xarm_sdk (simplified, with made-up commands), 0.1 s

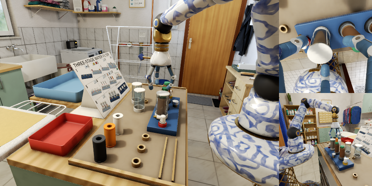R 453 -59 188, 0 -1 -100, -63 -78 0, 68, tips 0 -42 147, 36 21 146, -37 21 146. Base. Camera 348 620 422, 25 -89 -37, -96 -28 2
arm.set_servo_cartesian([453.3, -59.2, 188.4, 179.8, -0.2, -39.2])
arm.set_gripper_position(407)
arm.move_thumb(0.0, -42.3, 146.6)
arm.move_index(36.1, 21.0, 146.4)
arm.move_middle(-36.7, 20.6, 146.3)
base.move(0.0, 0.0, 0.0)

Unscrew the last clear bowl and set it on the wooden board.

arm.set_servo_cartesian([442.7, -52.9, 190.7, 179.7, -0.2, -64.9])
arm.set_gripper_position(408)
arm.move_thumb(0.0, -42.3, 146.7)
arm.move_index(35.9, 21.2, 146.2)
arm.move_middle(-36.8, 20.6, 146.3)
base.move(0.0, -0.1, 0.0)
